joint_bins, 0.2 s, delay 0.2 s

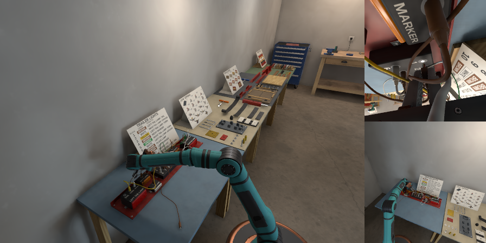R joints 17 24 83 -44 90 113, 754 -380 892, -40 -60 -69, 83 -56 0, 11. Base. Camera 584 721 1859, -2 -87 -49, -100 4 -1

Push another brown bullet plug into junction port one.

128 128 130 128 127 129 0 128 128 128
